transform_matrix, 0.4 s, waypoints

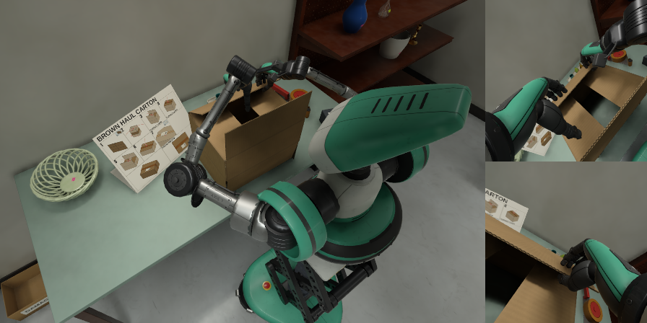R 573 -139 349, 27 14 -95, 96 1 28, 19, tips 15 28 124, 21 60 125, 4 64 126, -13 61 122, -27 65 109. L 448 39 467, 1 -11 -99, -92 38 -5, 85, tips 15 6 124, 21 -94 126, 4 -92 125, -13 -88 122, -28 -83 109. Base. Camera -162 478 1104, 49 -35 -80, -58 -82 1
right matrix: -0.048 0.961 0.271 0.573 0.990 0.010 0.139 -0.139 0.131 0.275 -0.953 0.349; gripper: 0.019; thumb: 0.015 0.028 0.124; index: 0.021 0.060 0.125; middle: 0.004 0.064 0.126; ring: -0.013 0.061 0.122; little: -0.027 0.065 0.109
left matrix: -0.388 -0.921 0.014 0.448 -0.917 0.385 -0.107 0.039 0.093 -0.054 -0.994 0.467; gripper: 0.085; thumb: 0.015 0.006 0.124; index: 0.021 -0.094 0.126; middle: 0.004 -0.092 0.125; ring: -0.013 -0.088 0.122; little: -0.028 -0.083 0.109
base: 0.000 0.000 0.000

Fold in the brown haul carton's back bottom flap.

right matrix: -0.004 1.000 -0.022 0.566 0.990 0.007 0.142 -0.140 0.142 -0.022 -0.990 0.319; gripper: 0.040; thumb: 0.015 0.015 0.123; index: 0.021 0.073 0.125; middle: 0.005 0.076 0.123; ring: -0.011 0.077 0.120; little: -0.027 0.078 0.109
left matrix: -0.057 -0.995 0.080 0.401 -0.989 0.046 -0.142 0.031 0.137 -0.087 -0.987 0.473; gripper: 0.051; thumb: 0.015 -0.012 0.125; index: 0.021 -0.077 0.126; middle: 0.004 -0.072 0.125; ring: -0.013 -0.075 0.122; little: -0.028 -0.074 0.109
